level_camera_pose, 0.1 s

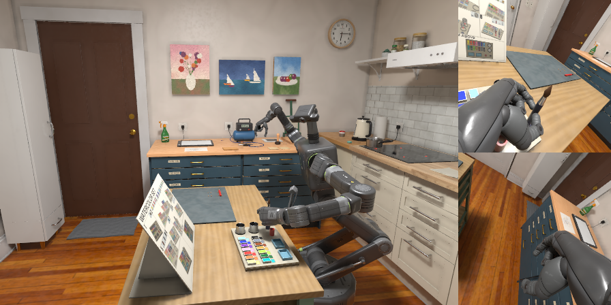R 237 348 2020, 0 100 0, -96 0 26, 32, tips 15 14 124, 15 79 125, 7 44 74, -10 41 66, -22 39 59. L 175 547 1116, 10 52 85, 99 4 -14, 1, tips 18 -35 107, 18 -57 108, 6 -45 65, -10 -42 58, -21 -41 53. Base. Camera 632, 0 23 97, 100 0 0
R559587755500600500404500526032t500500500i500500500m500500500r500500500l500500500 L544637529510552585599504486001t500500500i500500500m500500500r500500500l500500500 B500500500

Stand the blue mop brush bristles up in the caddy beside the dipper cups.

Rm500500499 L544638529510552585599504486000t500497499i500504498
